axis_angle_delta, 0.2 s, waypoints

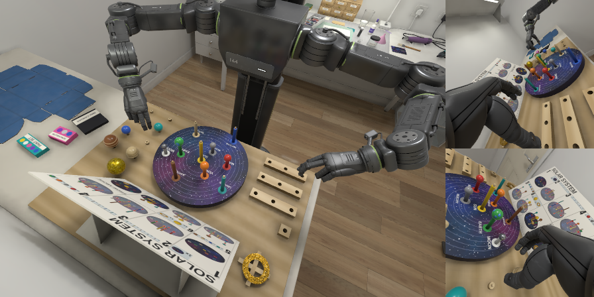R 499 -201 978, 0 1 -100, 69 72 1, 41, tips 13 12 105, 20 66 105, 6 66 105, -9 34 55, -18 33 50. L 456 336 1011, 14 -29 -95, -42 85 -33, 74, tips 13 4 104, 20 -82 105, 5 -83 105, -9 -34 56, -18 -33 49. Base. Camera 847 221 1488, -57 -23 -79, -45 89 6

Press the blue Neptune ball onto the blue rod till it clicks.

right position: 0.2 -6.3 -2.7; rotation: -0.20 0.15 -0.97 2.1; gripper: 4.2; thumb: 0.0 -0.1 0.0; index: 0.0 0.0 0.0; ring: 0.0 0.0 0.0; little: 0.0 0.0 0.0
left position: 0.0 0.0 0.0; gripper: 7.4; thumb: 0.0 0.0 0.0; index: 0.0 0.0 0.0; middle: 0.0 -0.1 0.0; ring: 0.0 0.0 -0.1; little: 0.0 0.0 0.0
base: 0.0 0.0 0.0
